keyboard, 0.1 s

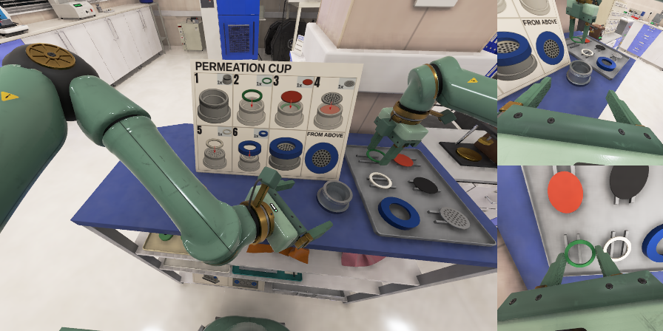R 386 360 378, 1 100 0, 6 0 -100, 55. L 121 330 191, 81 38 45, 48 0 -88, 104. Base. Camera 1307, 0 74 67, 100 0 0

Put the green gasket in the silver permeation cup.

R> a9 r5 s18 l1 x6
